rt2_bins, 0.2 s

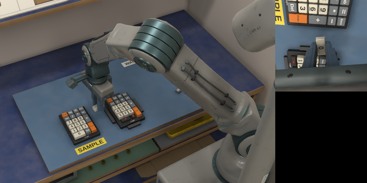R 487 239 73, 1 1 -100, 99 12 1, 16. Camera -366 642 1104, 58 -38 -72, -52 -85 3

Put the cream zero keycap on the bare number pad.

0 100 104 127 128 127 112 255
